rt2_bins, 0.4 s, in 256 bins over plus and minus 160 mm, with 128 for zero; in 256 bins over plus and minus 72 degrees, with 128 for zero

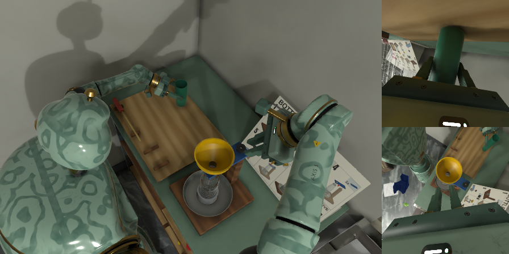R 466 -172 1271, -22 45 -87, 73 66 16, 20. L 605 384 883, 68 -60 -42, 66 75 0, 56. Base. Camera 132 -391 1845, 34 49 -80, 84 -54 2

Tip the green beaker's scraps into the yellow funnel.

0 128 128 128 128 128 128 209 123 112 176 128 130 128 143 128 128 128
